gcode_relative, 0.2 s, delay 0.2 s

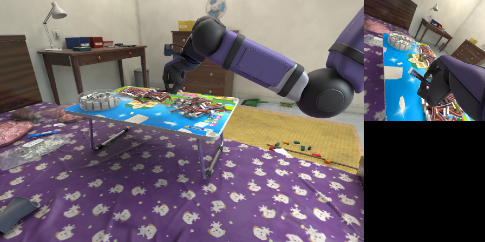R 552 -79 310, 23 3 -97, 73 -66 16, 0, tips 18 36 104, 19 58 104, 7 33 70, -8 29 64, -17 31 56. Base. Camera 251 506 494, 37 -84 -40, -92 -40 -1

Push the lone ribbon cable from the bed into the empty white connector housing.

G91 G1 X23.3 Y-8.3 Z-21.9 A0.7 B5.0 C-3.2 S0.4
